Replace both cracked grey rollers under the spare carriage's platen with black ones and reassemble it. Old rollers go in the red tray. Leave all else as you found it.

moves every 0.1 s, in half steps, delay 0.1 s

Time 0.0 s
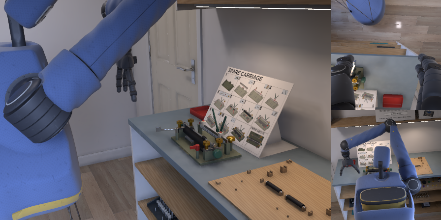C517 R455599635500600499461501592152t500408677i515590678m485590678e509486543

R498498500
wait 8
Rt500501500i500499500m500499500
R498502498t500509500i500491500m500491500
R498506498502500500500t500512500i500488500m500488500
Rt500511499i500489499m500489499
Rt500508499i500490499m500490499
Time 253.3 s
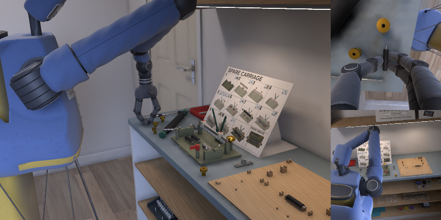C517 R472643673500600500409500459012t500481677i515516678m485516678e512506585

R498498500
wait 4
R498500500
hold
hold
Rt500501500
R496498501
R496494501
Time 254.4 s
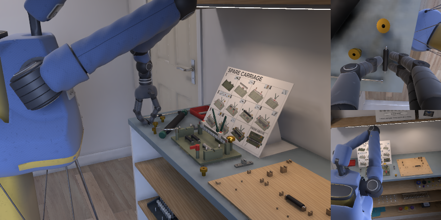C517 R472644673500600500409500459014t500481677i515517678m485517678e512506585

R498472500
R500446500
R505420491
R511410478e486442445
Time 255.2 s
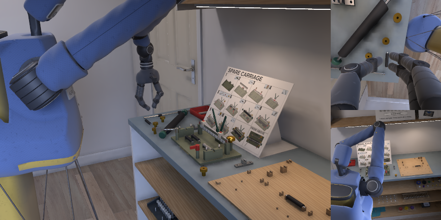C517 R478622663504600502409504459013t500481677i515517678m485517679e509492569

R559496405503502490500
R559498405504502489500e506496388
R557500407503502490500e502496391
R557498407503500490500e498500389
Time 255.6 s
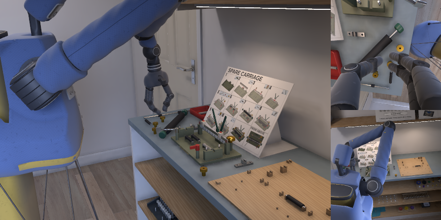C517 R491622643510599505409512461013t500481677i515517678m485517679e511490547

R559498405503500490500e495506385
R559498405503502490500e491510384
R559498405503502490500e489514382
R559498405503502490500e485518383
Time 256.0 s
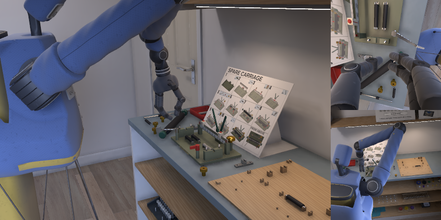C517 R506622620518598508410520462013t500481677i515517678m485517679e509491516

R559498407503502490500e481520382
R559500405502502488500e475526380
R557498407502502488500e471530381
R557498407503502490500e466534380
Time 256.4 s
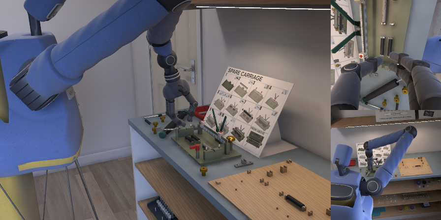C517 R519622600525596511411528464013t500481677i515517678m485517679e504496491

R557498407503502490500e463538382
R556498411503502490500e460542389
R542504429503502490500e465538414
R531510449501502492500
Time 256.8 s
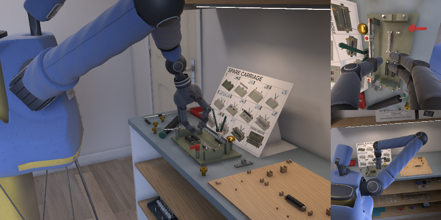C517 R530622582531594513413534466013t500481677i515517678m485517679e496504469

R518526471
R510538486
R503548495
R498546498
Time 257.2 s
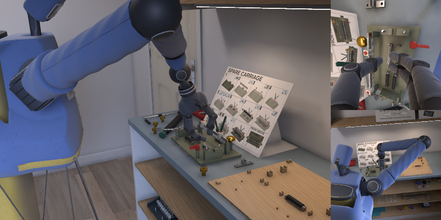C517 R533630577533594513413535466013t500481677i515517678m485517678e497510466

R496528501
hold
hold
hold
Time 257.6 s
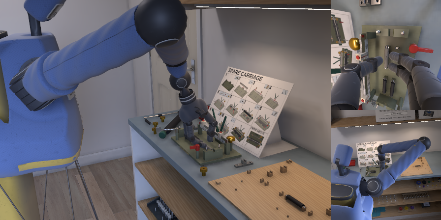C517 R533634577533593513413536466013t500481677i515517678m485517679e498512466

R498498502
hold
R499498504
hold
hold
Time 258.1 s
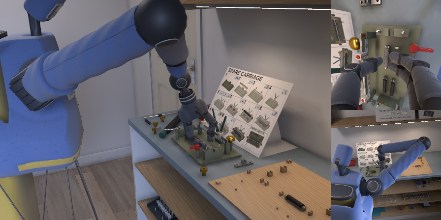C517 R533634577533593513413536466013t500481677i515517678m485517679e499512467

hold
hold
R498502502
R500506502e501508496
R500510502e501508496
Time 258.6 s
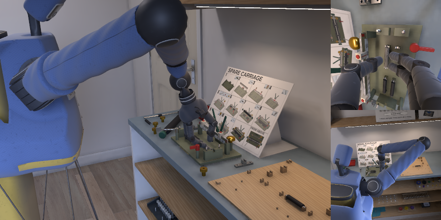C517 R534635577533593513413536466013t500481677i515517678m485517679e499513467

R500508502e501508496
R500508502
R500508502
R498510502
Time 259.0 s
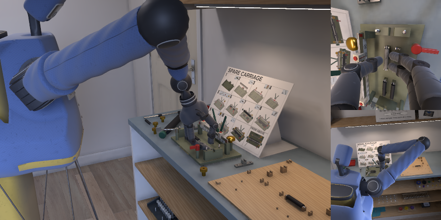C517 R534637577533593513413536466013t500481677i515517678m485517679e500513467

R498510502
R500508502
R500508502
hold
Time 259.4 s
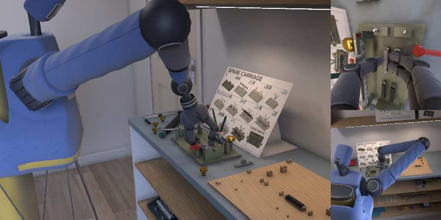C517 R535639578533593513413536466013t500481677i515517678m485517679e501515468

R498498502
hold
Rm500501500
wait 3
Rt500502500i500499500m500499500
R496498501t500506500i500495500m500495500
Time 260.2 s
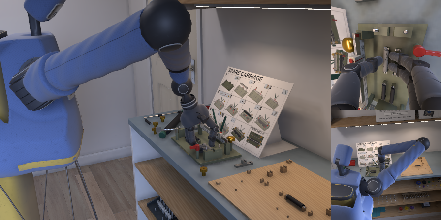C517 R535639578533593513413536466013t500482677i515517678m485517678e501515468

hold
Rt500501499i500495500m500495500
Rt500504498i500499499m500499499
R498498502t500507497i500497498m500497498
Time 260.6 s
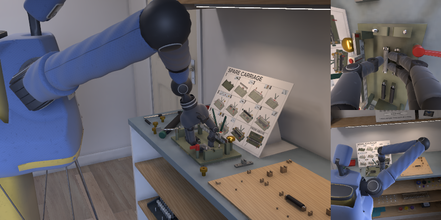C517 R534639577533593513413536466009t500483677i515514679m485514679e501515468

hold
hold
Ri500496499
hold
hold
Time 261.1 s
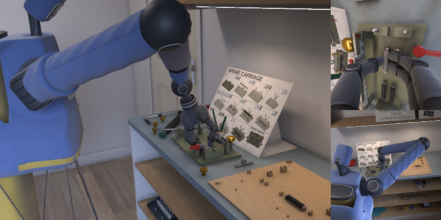C517 R535639578533593513413536466008t500484677i515515678m485515678e501515468

R496496501
hold
hold
R496496501
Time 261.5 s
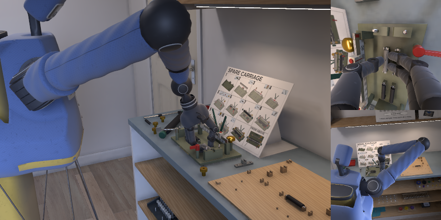C517 R535639578533593513413536466008t500484677i515514678m485515678e501515468

R496490501
R496480501
R496466501
R496452503
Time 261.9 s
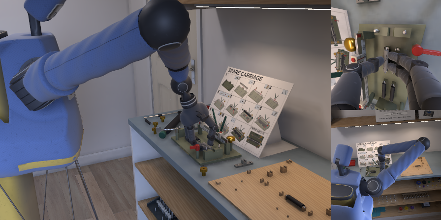C517 R534636577533593513413536466007t500485677i515514678m485515678e499514467

R497436508
R494430517500502500500e480460501
R489440534498510502500e499452533
R481460553499518504500e520456568
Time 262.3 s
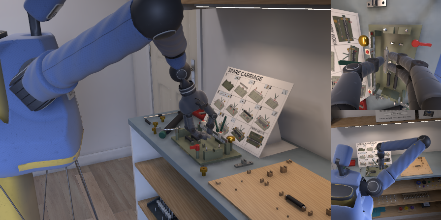C517 R533623580533594512412535468007t500485677i515514678m485515678e497505469

R475482578497526507500e547474600
R467494596497530508500e555476627
R463498606497534508500e553474644
R463494608499536508500e541472646
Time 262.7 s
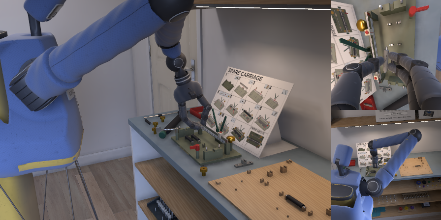C517 R528621596531595505406531484007t500485677i515514678m485515678e504500487

R461496609499534508500e535480640
R463496608499534508500e528488635
R464498610501534510500e519492633
R466498610501536510500e507484628
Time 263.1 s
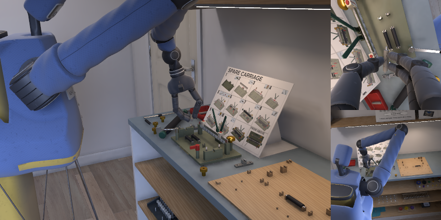C517 R521621618525597497404525508007t500485677i515514678m485515678e511494518

R466496610503536508500e503490621
R466496610503534508500e502500613
R467498610503534510500e486486613
R471498609505536509500e481486608
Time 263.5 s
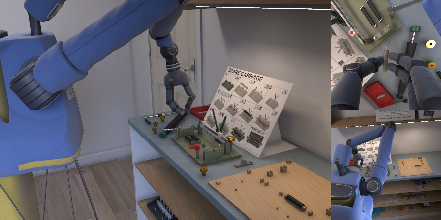C517 R513621643517598493409518536007t500485677i515514678m485515678e511490552

R483496606505536507500
R497498602505536507500
R519500592507536507500
R539498585507538507500
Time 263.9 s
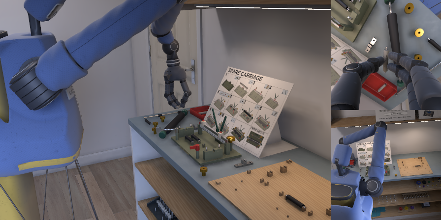C517 R512621664509599492421512560007t500485677i515514678m485515678e511494569

R558496576507538507500e509536545
R573498570507538505500e508536541
R586498562508536503500e511540537
R593498557508534503500e513542534
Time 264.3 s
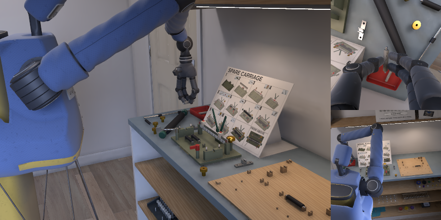C517 R527621679503600495440506580007t500485677i515514678m485515678e512501579

R588502548508532503500e513544532
R577508541508530501500e511542531
R555522528506522499500
R535532519504512499500t500505498i500495498
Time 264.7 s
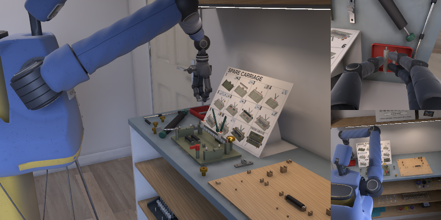C517 R543623688499600499457500590007t500485677i515514678m485515678e514509585

R516544510
R505544503
R500528500
hold
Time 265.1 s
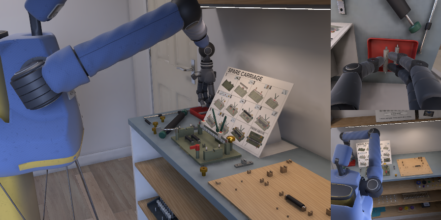C517 R545632689499600500459500591007t500485677i515514678m485515678e516516586

hold
R496496501500500498500
hold
R498500500
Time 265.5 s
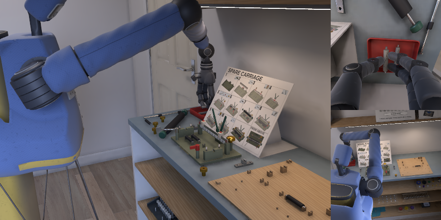C517 R545632689500600500459500591007t500485677i515514678m485515678e516515586

R498514500
R498532502
R498538502
R500532502
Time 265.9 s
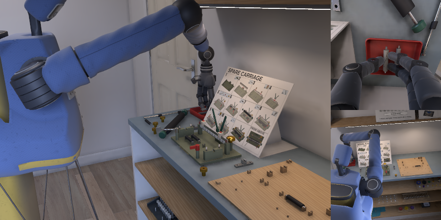C517 R545637689500600500459500591007t500485677i515514678m485515678e517519587

R498524500
R498520500t500504498i500496498m500497499e503514506
R498512500t500501500i500499500m500499500
R498504500t500499500i500501500m500501500
